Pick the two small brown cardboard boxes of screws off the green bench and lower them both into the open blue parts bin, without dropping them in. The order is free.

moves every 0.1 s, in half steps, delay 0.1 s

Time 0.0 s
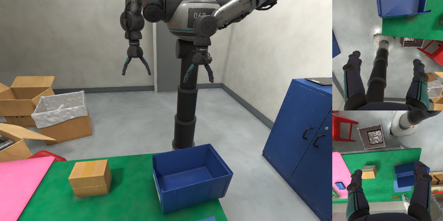C529 R471543402500600500599500514083t500450596i508549597m492549597e483446403 L529546390500600500401500486083t500550596i508451597m492451597e577477401

hold
R495496491502494500500e483494506 L508494503
R486492477502482500500e496496504 L522488504
R481488468502474502500e535504495 L530484505
R480484462504470502500e557514487 L540478506
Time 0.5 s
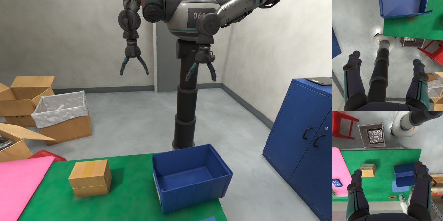C529 R468542397499600501597500526083t500450596i508549597m492549597e485446403 L533544390500600500401500486083t500550596i508451597m492451597e581475401

R476482458504464502500e551518487 L549474509
R472482455504462504500e533518489 L557470510
R472482453504462504500e519516490 L559468510
R472482453504462504500 L561468510
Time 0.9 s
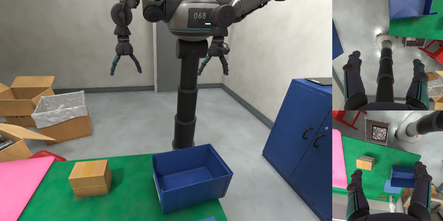C529 R463538387496600504586502551083t500450596i508549597m492549597e493450401 L545538392500600500401500486083t500550596i508451597m492451597e593469405

R472482453504462504500 L561468510
R472482453504462504500 L561466510
R472482453502462504500 L561466510
R472482453502462504500 L561466510
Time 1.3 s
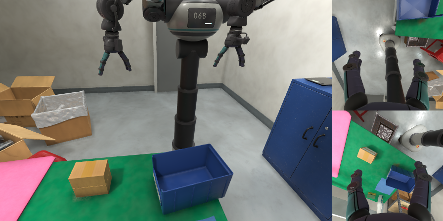C529 R457534377492600504567502574083t500450596i508549597m492549597e493453398 L558530394500600500401500486083t500550596i508451597m492451597e606465413

R472482453502462504500 L561466510
R472482453502462504500 L559468510
R472482455502462504500 L557470510
R472484455499464506500e487518489 L551472509
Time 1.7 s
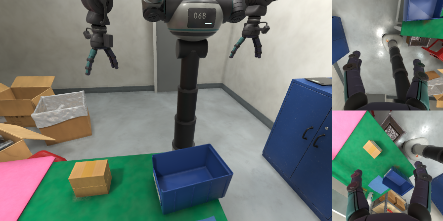C529 R450530367487599503543503590083t500450596i508549597m492549597e489455396 L572523396500600500401500486083t500550596i508451597m492451597e617463423

R472482453499464506500e491522487 L545476508
R472482453500462504500e487524487 L540480506
R472482453500462504500e485524487 L532482505
R472482453499462506500e483524486 L518488504
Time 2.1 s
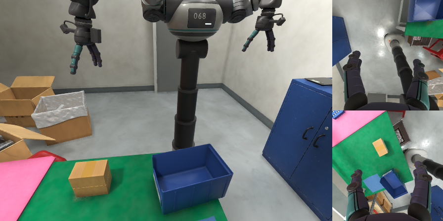C529 R444526356483599499516504599083t500450596i508549597m492549597e486461393 L581519398500600500401500486083t500550596i508451597m492451597e623464431

R472482455499462506500 L506496501
R474484457497464506500
R476486461498468504500e475524492
R484490474498480502500
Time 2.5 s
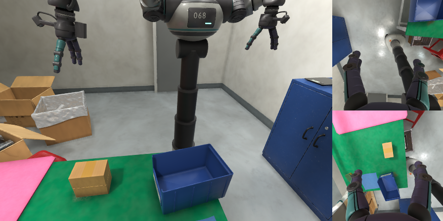C529 R439523346480598493488505599083t500450596i508549597m492549597e481465391 L581518398500600500401500486083t500550596i508451597m492451597e624464432

R495496491500492502500
R500498500
hold
hold
R500502500 L500502502
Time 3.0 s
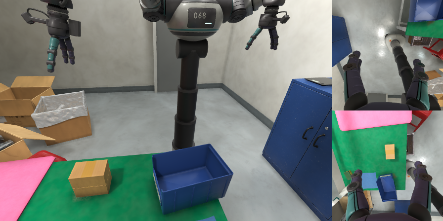C529 R438522345480598492484505599083t500450596i508549597m492549597e480466391 L581518398500600500401500486083t500550596i508451597m492451597e624464432

R500510500e500510500 L500510502e502514500
R500518500e500520500 L500518500e500522500
R500524500e500528502 L500526500e500528502
R500532500e500534502 L500532500e500534502
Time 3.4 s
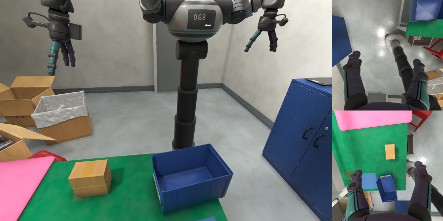C529 R438525345480598492485505599083t500450596i508549597m492549597e480470391 L581521398500600500401500486083t500550596i508451597m492451597e624468432

R500540502e500540500 L500540502e500542500
R500546502e500544500 L500546500e500544498
R500552500e500548498 L500552500e500546498
R500550500e500546498 L500550500e500546498
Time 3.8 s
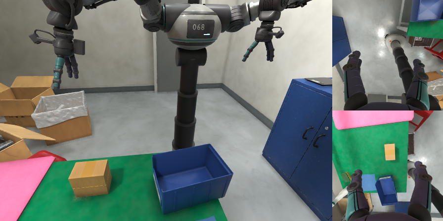C529 R438535345480598492485505599083t500450596i508549597m492549597e480480391 L581531398500600500401500486083t500550596i508451597m492451597e624478431

R500542500e500542500 L500542502e500542500
R500540502e500540500 L500538502e500540500
R500540502e500540500 L500540500e500540500
R500540500e500542500 L500542500e500542500
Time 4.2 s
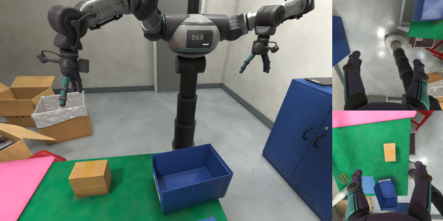C529 R438545345480598492485505599083t500450596i508549597m492549597e480489391 L581541398500600500401500486083t500550596i508451597m492451597e624487431

R500542500e500542500 L500542500e500542500
R500540500e500540500 L500540500e500540500
R500538502e500540500 L500538500e500538500
R500540502e500542500 L500540502e500542500
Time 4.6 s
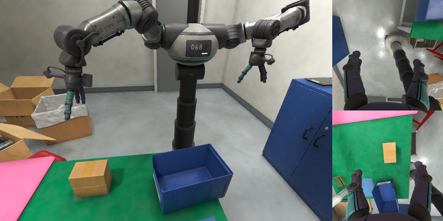C529 R438554345480598492485505599083t500450596i508549597m492549597e480499390 L581550398500600500401500486083t500550596i508451597m492451597e624496431

R500542500e500544500 L500542502e500544500
R500540500e500542500 L500540500e500542500
R500542500e500542500 L500540500e500542500
R500540500e500540500 L500540500e500542500
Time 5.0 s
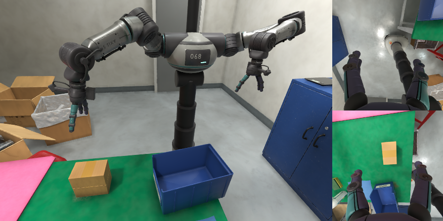C529 R438564345480598492485505599083t500450596i508549597m492549597e480508390 L581560398500600500401500486083t500550596i508451597m492451597e624506431

R500540502e500540500 L500542500e500540500
R500538502e500540500 L500538500e500540500
R500538500e500542500 L500538502e500540500
R500540500e500542500 L500540502e500540500
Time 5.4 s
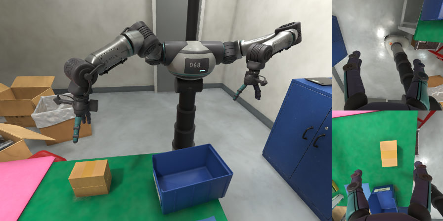C529 R438572345480598492485505599083t500450596i508549597m492549597e480515391 L581567398500600500401500486083t500550596i508451597m492451597e624512431

R500540500e500540500 L500540500e500542500
R500542500e500540500 L500542500e500542500
R500540500e500540500 L500540500e500540500
R500538502e500540500 L500538500e500540500
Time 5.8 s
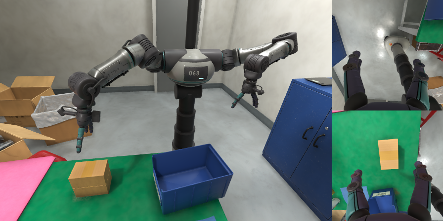C529 R438582345480598492485505599083t500450596i508549597m492549597e480526390 L581578398500600500401500486083t500550596i508451597m492451597e624524431

R500540502e500540500 L500540500e500540500
R500540500e500540500 L500540502e500540500
R500536500e500540500 L500536502e500538500
R500534500e500538500 L500534500e500538502
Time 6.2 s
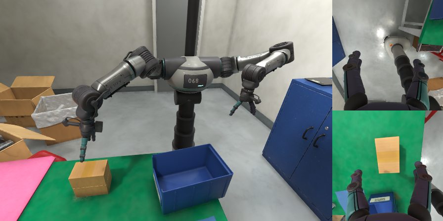C529 R438590345480598492485505599083t500450596i508549597m492549597e480533391 L581586398500600500401500486083t500550596i508451597m492451597e624530431

R500530500e500536502 L500530500e500538502
R500524500e500528502 L500524500e500530502
R500514502e500518502 L500516500e500518502
R500506502
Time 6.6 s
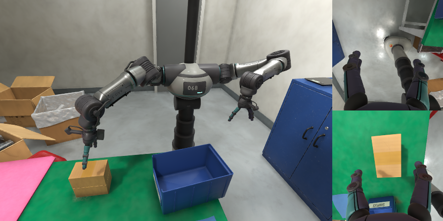C529 R438597345480598492485505599083t500450596i508549597m492549597e480541391 L581592398500600500401500486083t500550596i508451597m492451597e624539432

L500502502
R500502500
hold
hold
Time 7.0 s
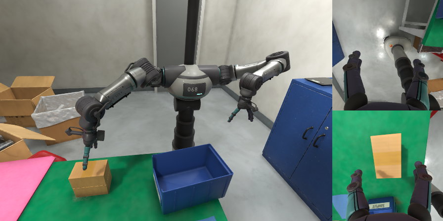C529 R438597345480598492485505599083t500450596i508549597m492549597e480541391 L581593398500600500401500486083t500550596i508451597m492451597e624539432

R494526497
R490552495
R488560495
R490558497t500502500i500498500m500498500
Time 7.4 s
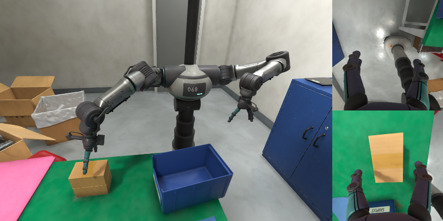C529 R437604344480598492485505599083t500450596i508549597m492549597e478547389 L581593398500600500401500486083t500550596i508451597m492451597e624539432

R494548497t500505500i500495500m500495500
R496534498t500507503i500495502m500495502 L500500500
R496518500t500501500i500500499m500500499
Rt500501500i500499500m500499500
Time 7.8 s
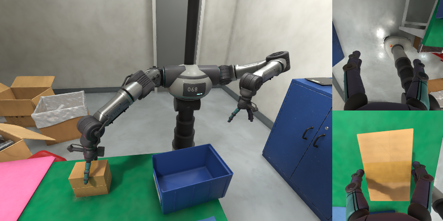C529 R435614344480598492485505599079t500455597i508545598m492545598e476552388 L581593398500600500401500486083t500550596i508451597m492451597e624539432

Rt500510501i500491501m500491501
Rt500498499i500500499m500500499
Rt500500498i500498499m500498499
Rt500495498i500498499m500498499
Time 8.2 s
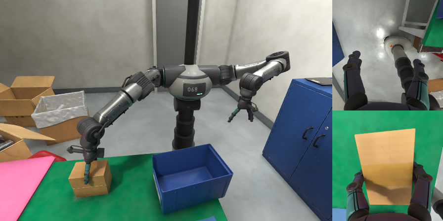C529 R435614344480598492485505599073t500457597i508541598m492541598e476552388 L581593398500600500401500486083t500550596i508451597m492451597e624539432

hold
Ri500495500m500495500
Ri500495500m500495500
Rt500508502i500496501m500496501
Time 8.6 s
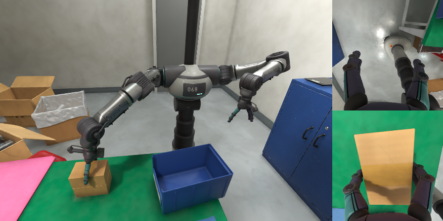C529 R435614344480598492485505599073t500454596i508538597m492538597e476552388 L581593398500600500401500486083t500550596i508451597m492451597e624539432

Rt500519502i500489501m500489501
Rt500529500i500481500m500481500
Rt500528498i500478499m500478499
Rt500527498i500476498m500475498
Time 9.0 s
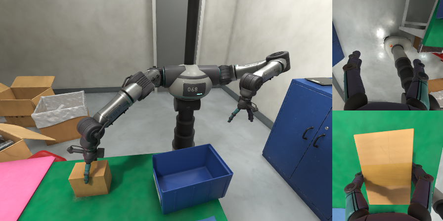C529 R435614344480598492485505599064t500462597i508537597m492537597e476553388 L581593398500600500401500486083t500550596i508451597m492451597e624539432

R500490502t500525498i500475498
R500476502
R500460500
R500452500
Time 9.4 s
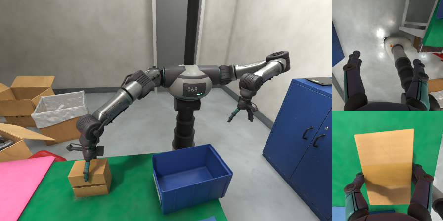C529 R435609344480598492485505599064t500462597i508537597m492537597e476550389 L581593398500600500401500486083t500550596i508451597m492451597e624539432

R500466500
R502484500
hold
hold
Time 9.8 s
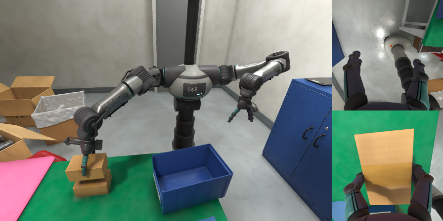C529 R435605344480598492485505599064t500462597i508537597m492537597e477547389 L581593398500600500401500486083t500550596i508451597m492451597e624539432

R512470501500486500500
R526446502500472500500
R548444505500464500500
R564456504500462500500
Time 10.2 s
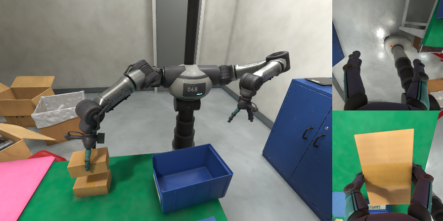C529 R441597344482598489467505594064t500462597i508537597m492537597e482540391 L581593398500600500401500486083t500550596i508451597m492451597e624539432

R574466503500462500500
R578474503500462500500
R580482506500462498500
R580486506500462498500e538468524
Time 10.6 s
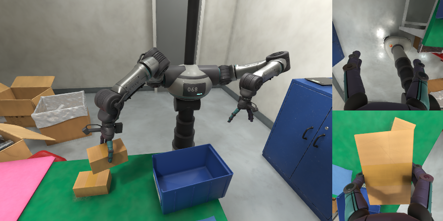C529 R458591345486598484442505581064t500462597i508537597m492537597e492531396 L581593398500600500401500486083t500550596i508451597m492451597e624539432

R582488504500462500500e536472524
R582490504500462500500
R582494504500462500500
R580496504500462500500
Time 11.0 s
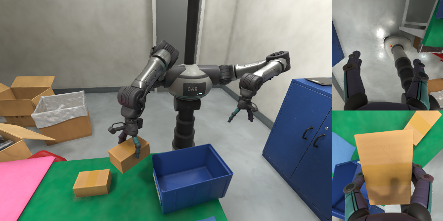C529 R476590346491598481421505561064t500462597i508537597m492537597e501527401 L581593398500600500401500486083t500550596i508451597m492451597e624539432

R580496506500462500500
R580496506500462500500
R580496504500462498500
R580496504500462498500
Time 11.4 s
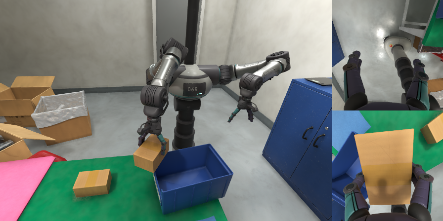C529 R494589346497598479406505535064t500462597i508537597m492537597e507525405 L581593398500600500401500486083t500550596i508451597m492451597e624539432

R582498504500462500500
R582498504500462500500e515500509
R580498504500462500500e507500507
R580496504498462500500e512504505
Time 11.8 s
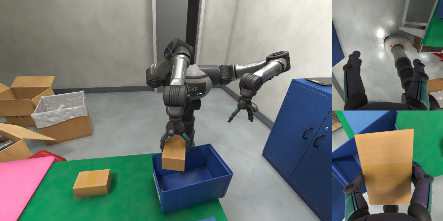C529 R512590347503598479400505506064t500462597i508537597m492537597e511526407 L581593398500600500401500486083t500550596i508451597m492451597e624539432

R582496504500462498500e514508501
R580498504500462498500e510510497
R568498503500468500500e507512495
R554498503500474500500e505512494
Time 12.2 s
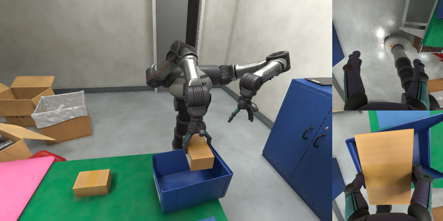C529 R529589348509598481402505479064t500462597i508537597m492537597e514528407 L581593398500600500401500486083t500550596i508451597m492451597e624539432

R530498503500486500500e502506496
hold
R500496500
hold
R500504500
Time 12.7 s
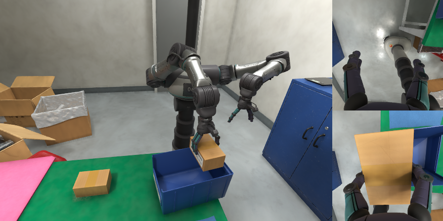C529 R533589348510598481404505473064t500462597i508537597m492537597e514529407 L581593398500600500401500486083t500550596i508451597m492451597e624539432

R498532502500498500500
R498564502
R498586502
R500594502
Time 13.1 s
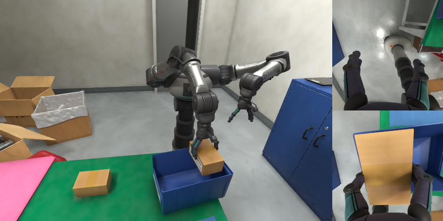C529 R533597348510598482404505472064t500462597i508537597m492537597e515532405 L581593398500600500401500486083t500550596i508451597m492451597e624539432

R500586500
R500574500
R500560502
R498548502
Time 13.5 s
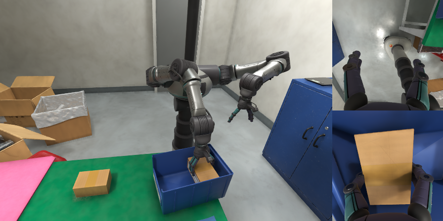C529 R533618348510598482404505472064t500462597i508537597m492537597e516544399 L581593398500600500401500486083t500550596i508451597m492451597e624539432

R498534500
R500522500
R500510502
hold
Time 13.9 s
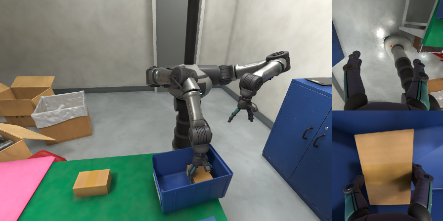C529 R533625348510598481404505472064t500462597i508537597m492537597e516548398 L581593398500600500401500486083t500550596i508451597m492451597e624539432

hold
R500500500
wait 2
R500502500t500519499i500481499m500481499
Rt500506501i500494501m500494501
Rt500499500i500501500m500501500
hold
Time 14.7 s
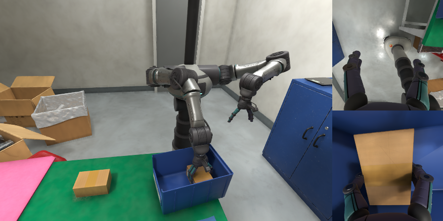C529 R533625348510598481404504472066t500460596i508537597m492538597e516549398 L581593398500600500401500486083t500550596i508451597m492451597e624539432

hold
Rt500500501i500500501m500500501
Rt500498500i500502500m500502500
Rt500496500i500505500m500505500
Rt500496500
hold
